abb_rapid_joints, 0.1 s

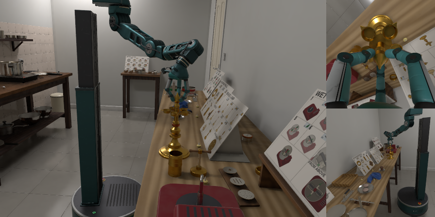R joints 50 60 40 -40 -114 -78, 378 -465 281, -1 -1 -100, 97 25 -1, 24, tips 0 -21 152, 17 10 151, -18 10 151. Torso joints 803. Base. Camera 194 -1569 535, 10 96 -26, 99 -10 4
MoveAbsJ [50.4,60.1,40.4,-40.3,-113.9,-77.6], vmax, fine, tool0;
g_MoveTo 24.1;
Set_thumb [0.0,-21.5,152.0];
Set_index [16.6,9.6,151.0];
Set_middle [-17.7,10.2,151.4];
Set_torso [803.3];
Set_base [0.0,0.0,0.0];

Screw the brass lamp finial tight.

MoveAbsJ [50.6,59.7,41.6,-40.5,-114.2,-78.4], vmax, fine, tool0;
g_MoveTo 9.5;
Set_thumb [0.0,-11.1,147.7];
Set_index [6.6,3.6,146.0];
Set_middle [-6.7,3.2,145.4];
Set_base [-0.2,0.0,0.0];
